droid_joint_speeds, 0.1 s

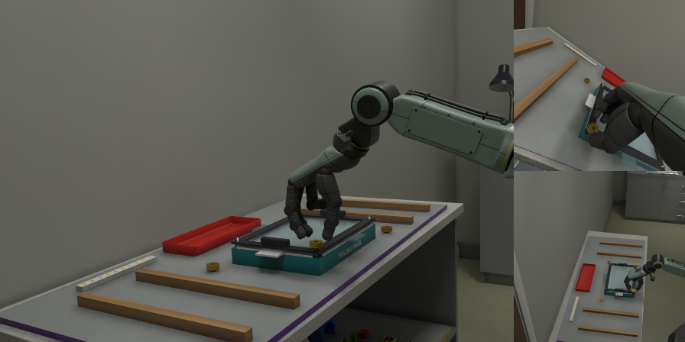R joints 16 5 106 -7 -74 10, 589 -160 98, 0 1 -100, 89 -45 0, 31, tips 19 31 149, 30 81 150, 8 81 150, -13 48 80. Torso joints 709. Base. Camera 453 878 370, 22 -96 -15, -97 -22 -6

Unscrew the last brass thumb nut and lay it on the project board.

[-0.37, 0.09, -0.12, -0.89, -0.37, 1.48, 0.74, 0.000, 0.000, 0.000, 0.000, 0.000, 0.000, 0.000, 0.000, 0.000, 0.000, 0.000, 0.000, 0.000, 0.000, 0.000, 0.00]
